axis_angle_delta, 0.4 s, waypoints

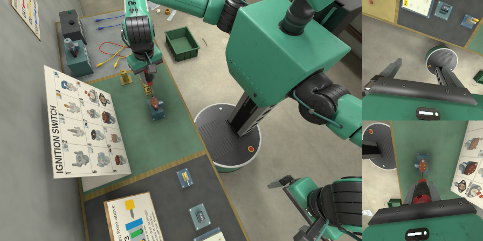R 505 -169 210, 0 0 -100, 100 8 0, 32. L 372 422 255, 0 0 -100, 0 -100 0, 110. Base. Camera 631 279 765, -24 -37 -90, -87 49 3

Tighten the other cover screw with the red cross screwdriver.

right position: 0.0 0.0 -0.1; rotation: 0.00 0.00 -1.00 51.9; gripper: 0.7
left position: 0.0 0.0 0.0; rotation: 0.50 -0.87 0.03 0.1
base: 0.0 0.0 0.0
